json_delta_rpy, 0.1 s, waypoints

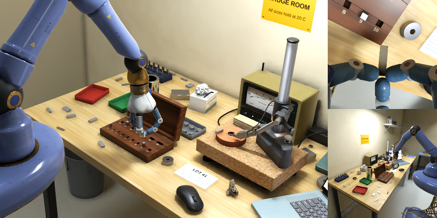R 486 -92 111, 0 -18 -98, 3 -98 18, 7, tips 0 -13 133, 10 7 133, -8 5 131. Base. Camera -438 -1040 942, 64 60 -48, 70 -72 3

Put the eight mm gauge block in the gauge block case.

{"arm": {"position": {"x": 10.0, "y": 16.0, "z": -2.1}, "rotation": {"roll": -1.7, "pitch": 3.4, "yaw": 16.5}, "grip": 0.02, "thumb": {"thumb_x": 0.0, "thumb_y": 2.3, "thumb_z": -1.0}, "index": {"index_x": -2.3, "index_y": -3.1, "index_z": -1.9}, "middle": {"middle_x": -0.7, "middle_y": -0.2, "middle_z": -0.2}}, "base": {"forward": -0.1, "left": 0.2, "turn_left": 0.0}}
